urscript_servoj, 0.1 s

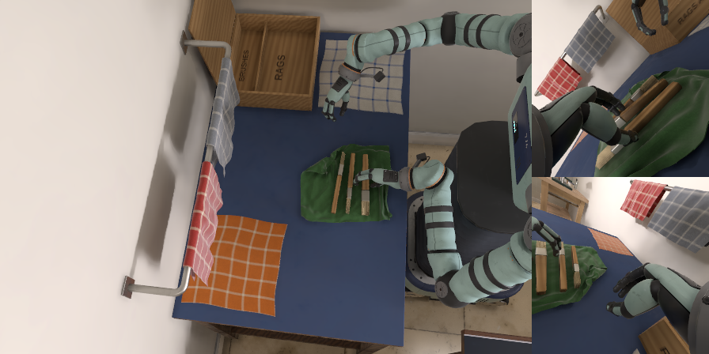R joints 33 42 -20 99 93 -72 13, 514 -162 90, -7 34 -94, 75 64 17, 18, tips 13 24 105, 18 55 105, 4 55 105. L joints 32 22 -68 115 0 -106 111, 418 18 29, 47 0 -88, -88 0 -47, 41, tips 13 -13 105, 18 -66 106, 3 -67 106. Torso joints 236. Base. Camera 519 560 1364, 13 -37 -92, -99 -12 -9
servoj([0.5692, 0.7410, -0.3404, 1.7332, 1.6297, -1.2581, 0.2186]) # right
rq_move(197) # right
set_thumb([0.013, 0.024, 0.105]) # right
set_index([0.018, 0.055, 0.105]) # right
set_middle([0.004, 0.055, 0.105]) # right
servoj([0.5560, 0.3865, -1.1873, 2.0121, -0.0023, -1.8568, 1.9382]) # left
rq_move(125) # left
set_thumb([0.013, -0.013, 0.105]) # left
set_index([0.018, -0.066, 0.106]) # left
set_middle([0.003, -0.067, 0.106]) # left
set_torso([0.236])
set_base([0.000, 0.000, 0.0000])

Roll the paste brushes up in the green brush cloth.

set_index([0.017, 0.054, 0.106]) # right
servoj([0.5591, 0.3882, -1.1843, 2.0082, 0.0011, -1.8509, 1.9369]) # left
rq_move(124) # left
set_middle([0.003, -0.067, 0.105]) # left
set_base([0.000, 0.000, 0.0002])
